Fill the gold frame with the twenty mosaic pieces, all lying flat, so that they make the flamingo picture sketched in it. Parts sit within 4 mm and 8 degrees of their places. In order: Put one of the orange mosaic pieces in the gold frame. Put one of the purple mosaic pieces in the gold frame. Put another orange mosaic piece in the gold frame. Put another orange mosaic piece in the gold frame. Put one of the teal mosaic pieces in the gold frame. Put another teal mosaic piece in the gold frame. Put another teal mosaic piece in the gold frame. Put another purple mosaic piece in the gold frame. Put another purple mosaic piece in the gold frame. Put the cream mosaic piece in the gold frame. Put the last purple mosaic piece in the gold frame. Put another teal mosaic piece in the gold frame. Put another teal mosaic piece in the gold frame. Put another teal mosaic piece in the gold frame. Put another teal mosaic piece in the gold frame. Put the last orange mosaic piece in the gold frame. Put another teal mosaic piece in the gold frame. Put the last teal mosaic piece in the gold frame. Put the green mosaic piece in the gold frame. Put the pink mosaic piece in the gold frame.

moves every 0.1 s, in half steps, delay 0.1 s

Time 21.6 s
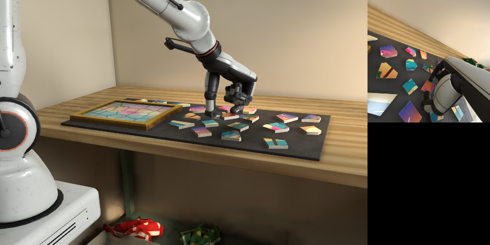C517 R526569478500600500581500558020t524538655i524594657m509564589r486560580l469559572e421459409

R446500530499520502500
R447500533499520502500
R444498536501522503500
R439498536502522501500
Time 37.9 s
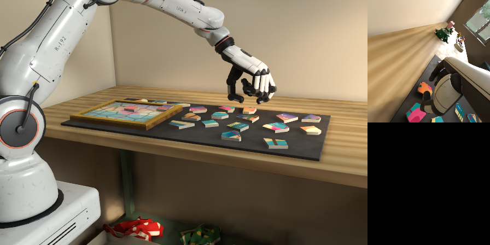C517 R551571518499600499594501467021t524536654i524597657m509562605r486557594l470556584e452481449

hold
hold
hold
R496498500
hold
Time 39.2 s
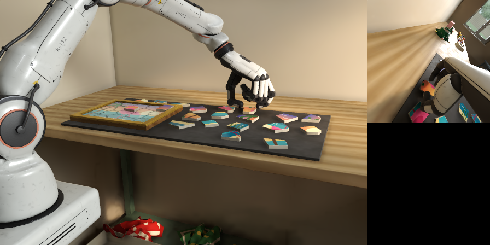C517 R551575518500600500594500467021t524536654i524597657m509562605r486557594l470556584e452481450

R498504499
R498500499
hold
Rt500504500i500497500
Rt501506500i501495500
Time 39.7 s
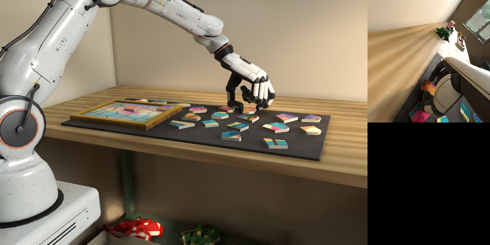C517 R551576518500600500594500467021t524536654i524597657m509562605r486557594l470556584e452482450

hold
Ri501495500
Rt500499499i500498499r500500499
Rt500503498i500495498m500500496r500501496l500500497
Rt501506497i501493497m500499495r500500496l501501496
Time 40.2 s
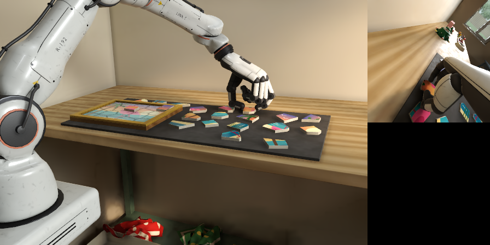C517 R551576518500600500594500467016t524540655i525593657m509562605r486557594l470556584e452482450

Rt501507497r500500496
Rt501509497i501492497m500500495r500500496l501501496
Rm500500495r500500496
Rr499500496l500501497
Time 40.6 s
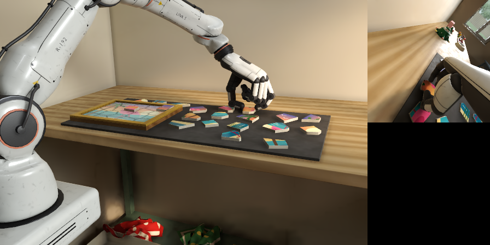C517 R551576518500600500594500467016t524539654i525592656m509561600r486557589l470557580e452482450

Rm500500496r499501496l500501497
Rm500500496r500501496l500501497
R499496497
R499482497m500501496r500501497l500501497
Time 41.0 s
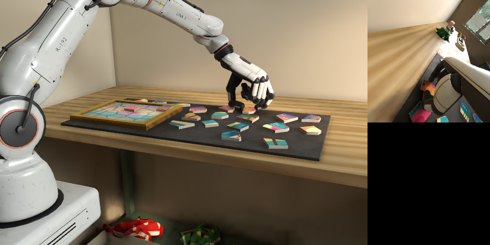C517 R551576518500600500594500467016t524539655i524592656m509562594r486558584l469558576e452482450

R496468498
R487462500
R472466503m500502498r499502498l500501499
R447480504
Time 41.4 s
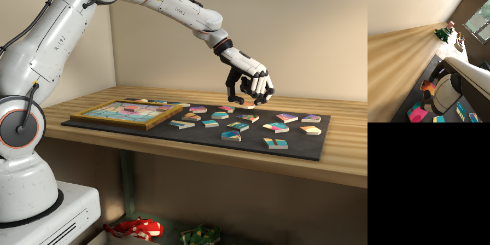C517 R550572518500600500594500467016t524540654i524592656m509562590r486559581l469559573e451480449

R422492506500498500500
R398498506
R382498508500498500500
R375498509
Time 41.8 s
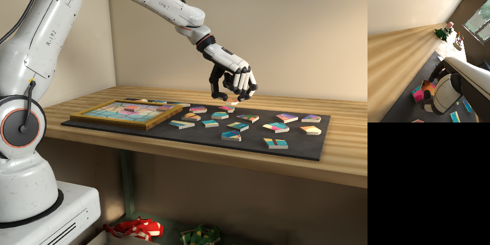C517 R534568520500600500595500468017t524540654i524592656m509564589r485560580l469560572e442474446

R375498509499498502500
R375498509
R375500509498496504500
R374500511
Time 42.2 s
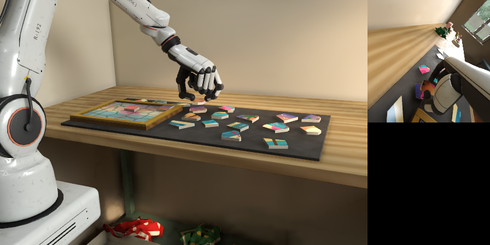C517 R507568522502600501595499469017t524540654i524592656m509564589r485560580l469560572e430468441

R375498509
R375498509498498504500
R375496509498496504500
R377496510
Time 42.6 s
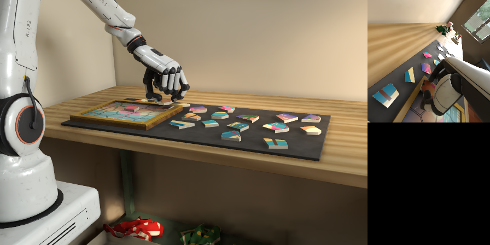C517 R480568525501600500596499471017t524540654i524592656m509564589r485560580l469560572e421465437

R377496510
R390498509498498504500
R411498508
R438502505500498504500
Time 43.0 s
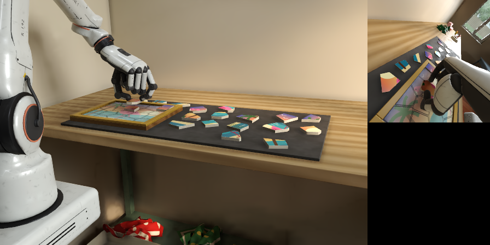C517 R457568527502600500596498472017t524540654i524592656m509564589r485560580l469560572e414464436

R463506503
R485504500
hold
R501498498
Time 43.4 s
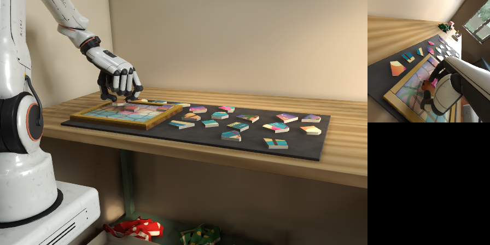C517 R445569528501600500596499473017t524540654i524592656m509564589r485560580l469560572e412464437

hold
hold
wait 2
R503498497
hold
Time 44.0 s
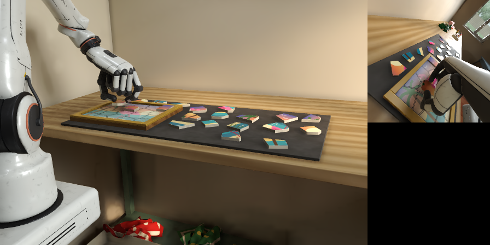C517 R445569528500600500596500473017t524540654i524592656m509564589r485560580l469560572e412464437

hold
hold
R501502498503500499500
R499506497
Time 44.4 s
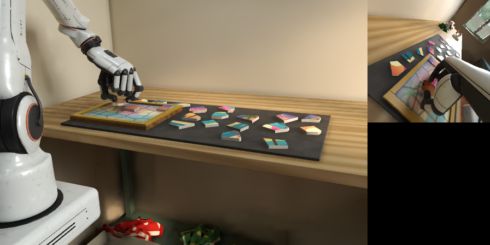C517 R445569528500600500596500473017t524540654i524592656m509564589r485560580l469560572e412464437

R499508497
R501510498
R501508498
R502506496t500507498i501494498
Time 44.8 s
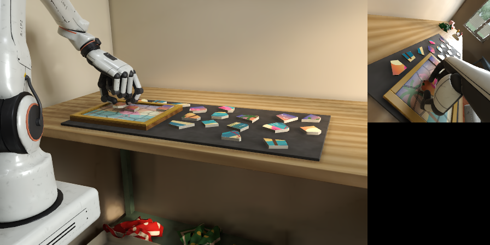C517 R445571528500600501596500473017t524540654i524592656m509564589r485560580l469560572e412464437

Rt500502499i500498499
Rt500499500i500501500
Rt500498500
Rt500497500i500502500
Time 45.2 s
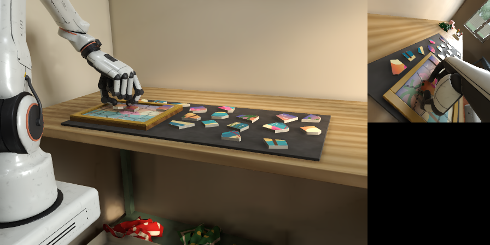C517 R445572528500600501596500473018t524539654i524592656m509564589r485560580l469560572e412464437

Rt500499500i500503500m500499505r500499502l501498503
Rm500497510r500499505l500498504
Rm500497511r501496507l501497508
Rm500499510r500498508l500499504
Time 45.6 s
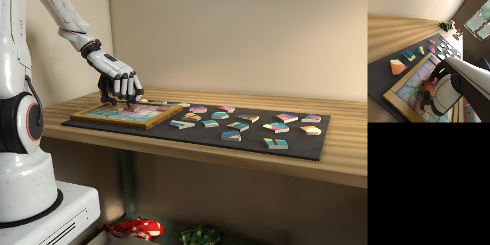C517 R445572528500600501596500473020t524538654i524595657m509562596r486559583l469558576e412464437

Rm500500507r500500506l502497505
Rr500501505l501498504
Rr500500503
Rm500501501r500500503l500500502
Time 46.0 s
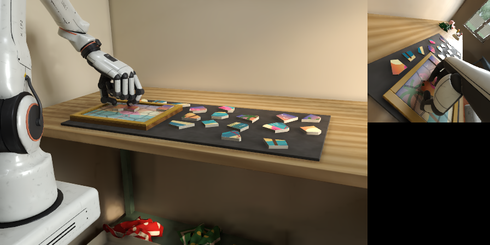C517 R445572528500600501596500473019t524538655i524596657m509561604r486557591l470555582e412464437

R501496498l500501502
R501490498
R502484501
R506482511
R509484528t499497500i499503500l501500500
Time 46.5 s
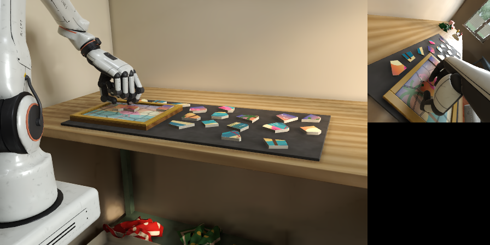C517 R445570528500600501596500473020t524538655i524596657m509562605r486557593l469556584e412464437

R520490557t498492503i498507503
R529496581
R534500595
R531502591
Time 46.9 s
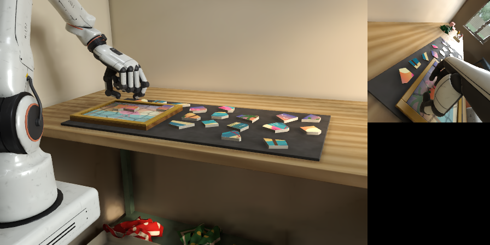C517 R449568540500600500596500473029t523532657i523602659m509562605r486558593l470556585e413468446

R523506565
R515510540
R508506517503498499500
hold
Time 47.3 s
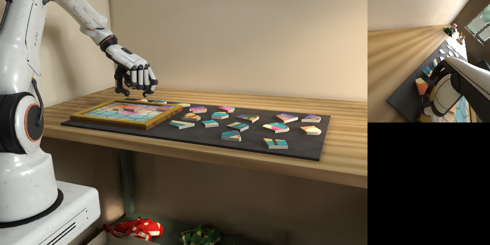C517 R454570555500600499596500473031t522530658i523603660m509562605r486558593l470556585e415477460

R501496498
hold
hold
R501506498
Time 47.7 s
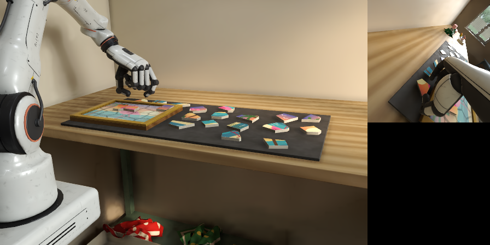C517 R454570556500600500597500474031t522530658i523603660m509562605r486558593l470556585e415477460

R499514497
R499520497
R501520498
R501516498
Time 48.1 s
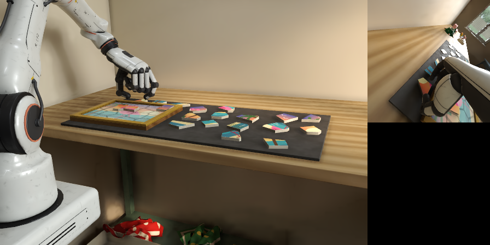C517 R454573556500600500597500474031t522530658i523603660m509562605r486558593l470556585e415478460

R501510498
R499504497
hold
hold
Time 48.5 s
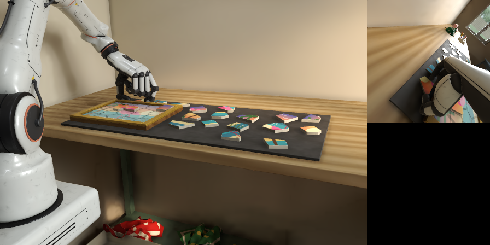C517 R454576556500600500597500474031t522530658i523603660m509562605r486558593l470556585e415478461

R502498496t501504497i501498497
Rt501506497i501496497
Ri501496498
Ri500496499
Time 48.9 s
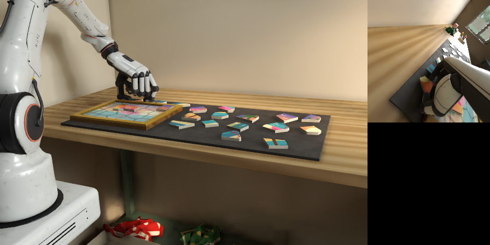C517 R454576556500600500597500474026t523534655i523600657m509562605r486558593l470556585e415478461

Rt499499501i500497499
Rt500502501i501496499m500500497r500500497l500500498
Ri501496498m500499495r500500496l500500496
Rt501504498r500500496
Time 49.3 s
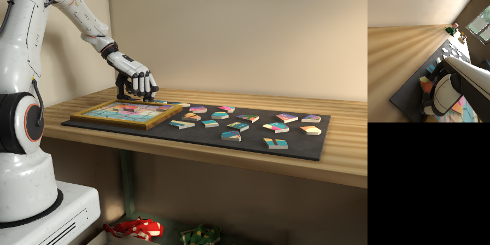C517 R454576556500600500597500474026t523533656i524598657m509562604r486558592l470556583e415478461

Rm500500495r500500496l501501496
Rt501505498i501495499m500500496r500500496l501501497
Rt501507498i501493499m500500496r500501496l501501497
R501498498t501508497m500500496r500501496l500501497
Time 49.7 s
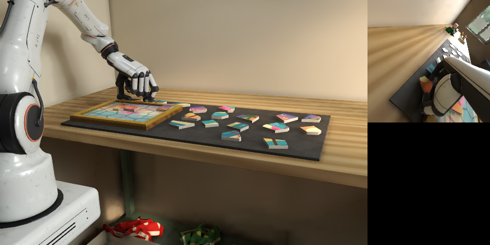C517 R454576556500600500597500474026t523533655i524599656m509562597r486557587l470557579e415478461

Rt501509497i501492498m500501496l500501497
R501498498i501491497r499501497l500501497
R501496498t501510497m500501497r499501497l500501497
hold
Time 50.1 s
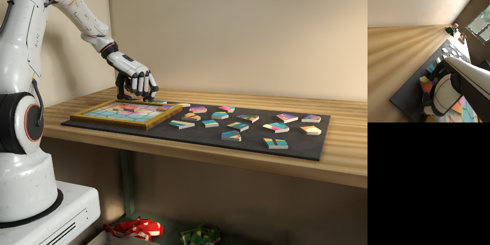C517 R454575556501600500597500474026t523533655i524598657m509563593r486559583l469558575e415478461

R501494498m500501497r500502498l500501498
R501490498
R501482498
R502474496500502500500i502490497m500500499r500501498
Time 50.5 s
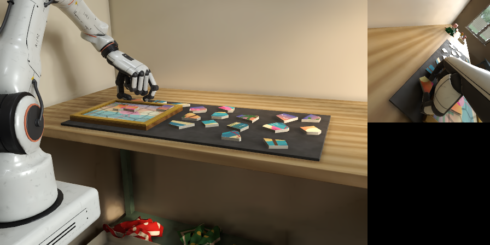C517 R454574556500600500597500474027t523533655i523599657m509564590r486560581l469559573e415478461

R502468492500506500500
R504468486500514500500
R507480475500526500500
R510494463500540500500
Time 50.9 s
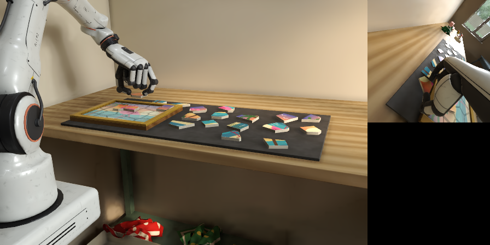C517 R455568554501600500594500466027t523533655i524598657m509564589r486561579l469559572e415477460

R511500452499552502500
R514500445499560502500
R516500441497564501500
R514502440497564501500
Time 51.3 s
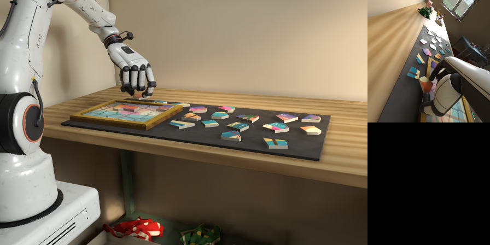C517 R457568544500600501574501432027t523533655i524598657m509564589r486561579l469559572e418479461

R514500440497566501500
R515498439497566501500
R514498440497564501500
R516496441497562501500
